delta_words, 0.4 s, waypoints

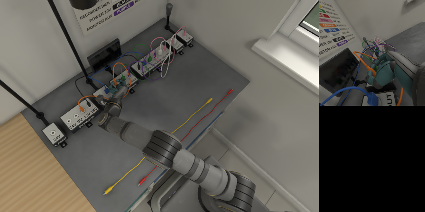R -165 771 500, -49 24 84, 86 2 50, 1, tips 15 29 90, 15 47 92, 6 38 53. Base. Camera 1655, 4 90 44, 100 -5 0

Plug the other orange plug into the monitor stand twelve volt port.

R right 3 down 13 away 11 tipaway 7 tipleft 4 close 1t503522487i506479483m500500500 B500500500
